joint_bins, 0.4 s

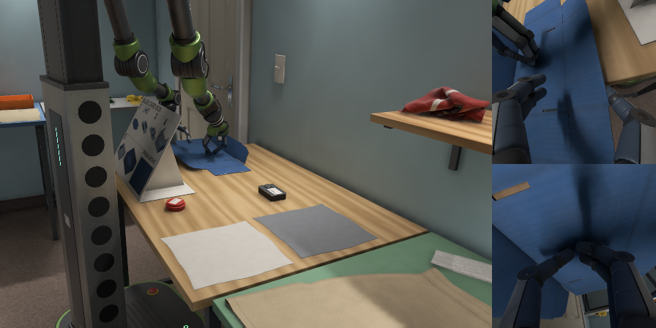R joints -46 27 36 -39 -40 -78, 487 186 18, 2 36 -93, -92 37 13, 4, tips 0 -8 142, 12 11 142, -12 15 147. L joints 33 14 51 1 -103 -78, 390 315 34, 6 -73 -68, -84 34 -43, 85, tips 0 52 146, 12 -49 147, -12 -50 147. Torso joints 782. Base. Camera -481 -1243 537, 60 74 -32, 78 -62 3

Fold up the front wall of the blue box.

128 129 127 128 128 128 59 128 121 130 128 133 131 128 128 127 127 125 140 129 120 129 140 128 128 128 128 128 128 128 128 128 128 128 128 128
